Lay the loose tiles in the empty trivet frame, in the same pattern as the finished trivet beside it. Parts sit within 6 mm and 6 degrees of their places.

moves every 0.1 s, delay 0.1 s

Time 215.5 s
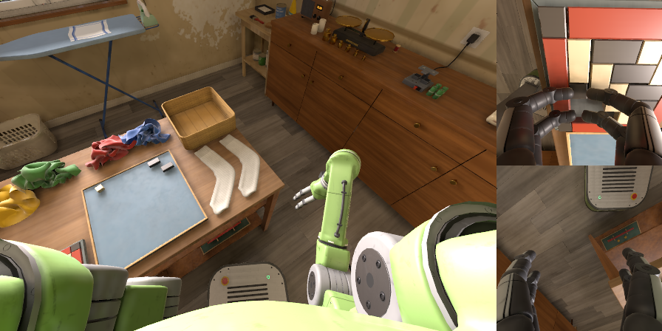C557 R563669319500600500400500492126t518426647i518574647m482574647r482426647e547630248 L349679242512599507446501584020t518519630i518482630m482485630r482515631e418626240

Lm500495500
Lr500502500
hold
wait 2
L500494500t500502500i500498500m500498500r500502500
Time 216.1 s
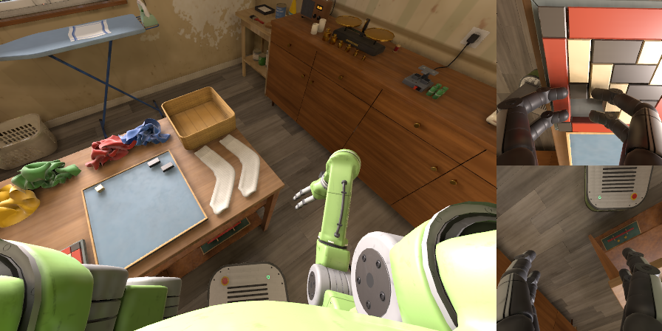C557 R563669319500600500400500492126t518426647i518574647m482574647r482426647e547630248 L349679242512599507446501584030t518523631i518477631m482477630r482523630e418626240

L501489501
L503490507500500501500m500498500r500502500
L506493515500499501500
L509496526
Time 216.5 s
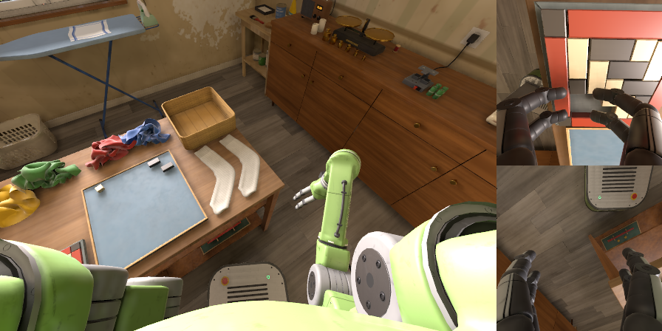C557 R563669319500600500400500492126t518426647i518574647m482574647r482426647e547630248 L349676243511599507446500584034t518525631i518475631m482476631r482524630e418625240

L511498536499499501500
L513500544499498501500
L515500548500498501500
L516499550500498501500
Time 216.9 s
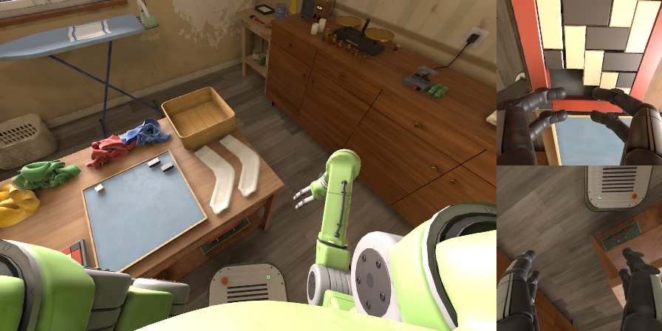C557 R563669319500600500400500492126t518426647i518574647m482574647r482426647e547630248 L353675258509599506444501583034t518525631i518475631m482475631r482525630e422626244

L515499550500498501500
L515500550500499501500
L515499550500499501500
L515499550500498501500
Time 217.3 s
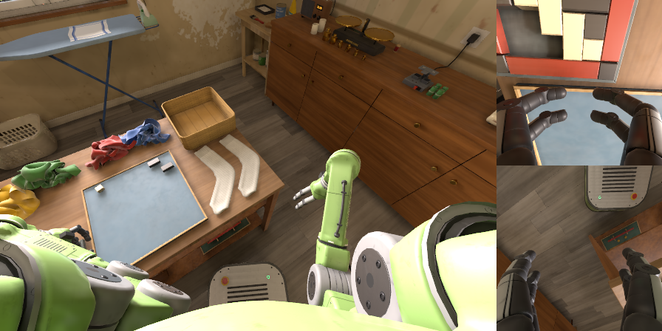C557 R563669319500600500400500492126t518426647i518574647m482574647r482426647e547630248 L359675280508600504442501581034t518525631i518475631m482475631r482525630e424629250

L515499550501498501500
L515499549501498501500
L515499549500498501500
L515499550500499501500
